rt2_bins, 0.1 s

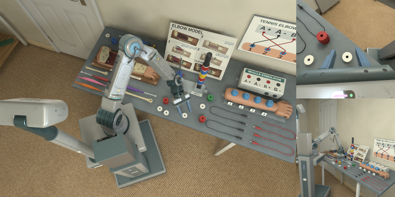R 13 -428 60, -70 -11 -71, -15 99 0, 52. Base. Camera -359 -167 1324, 39 -5 -92, -30 -95 -8

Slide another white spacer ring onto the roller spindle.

0 127 129 120 128 128 128 134 128 128 128
